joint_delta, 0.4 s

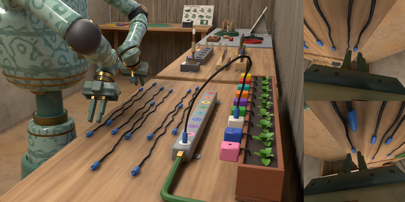R joints 61 10 -115 101 115 -141 69, 254 -144 46, 3 -65 -76, 100 3 2, 18. L joints 49 49 -102 119 90 -141 49, 240 338 48, -2 65 -76, -100 -2 0, 18. Torso joints 471. Base. Camera 750 -1151 439, -28 92 -29, 96 29 0

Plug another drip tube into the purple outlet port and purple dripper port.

R458544509489425517448500 L456528516453385605397500 B500500500
